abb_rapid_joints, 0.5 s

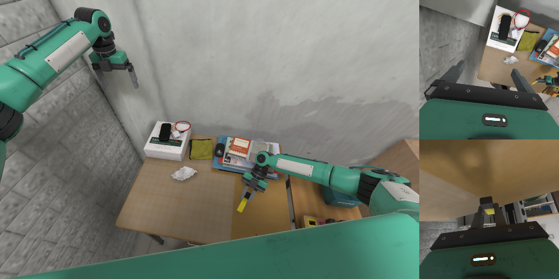R joints 37 45 -75 82 101 -75 64, 399 -221 62, -53 47 -70, -66 -75 -1, 23. L joints 87 26 -75 56 79 -100 18, 773 247 474, 1 1 -100, -20 -98 -1, 110. Torso joints 812. Base. Head -8 50. Camera 133 -12 858, 63 -9 -77, -15 -99 0
T_ROB_R: MoveAbsJ [36.6,44.6,-75.1,81.6,101.4,-75.2,64.3], vmax, fine, tool0;
T_ROB_R: g_MoveTo 22.9;
T_ROB_L: MoveAbsJ [87.5,25.9,-74.7,56.5,79.3,-100.3,17.6], vmax, fine, tool0;
T_ROB_L: g_MoveTo 110.0;
Set_torso [811.8];
Set_base [0.0,0.0,0.0];
Set_head [-8.3,50.4];

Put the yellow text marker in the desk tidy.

T_ROB_R: MoveAbsJ [37.7,52.7,-77.9,96.3,87.1,-70.1,72.6], vmax, fine, tool0;
T_ROB_R: g_MoveTo 13.8;
Set_base [0.1,0.0,0.0];
